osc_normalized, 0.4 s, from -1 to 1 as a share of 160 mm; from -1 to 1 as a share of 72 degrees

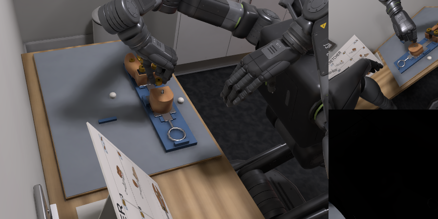R 463 -72 120, 0 0 -100, -98 22 0, 6, tips 15 32 124, 15 62 125, 6 45 62, -11 42 56, -22 42 51. L 310 107 208, 0 0 -100, -100 0 0, 96, tips 15 12 123, 21 -106 124, 4 -106 125, -13 -107 122, -28 -104 102. Camera 715 605 718, -27 -66 -70, -95 30 9

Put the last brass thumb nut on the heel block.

[-0.056, 0.047, -0.025, -0.001, -0.001, 0.130, 1.00, 0.000, 0.000, 0.000, 0.000, 0.000, 0.000, 0.000, 0.000, 0.000, 0.000, 0.000, 0.000, 0.000, 0.000, 0.000, -0.003, 0.002, 0.001, 0.000, 0.000, 0.000, -1.00, 0.000, 0.000, 0.000, 0.000, 0.000, 0.000, 0.000, 0.000, 0.000, 0.000, 0.000, 0.000, 0.000, 0.000, 0.000]
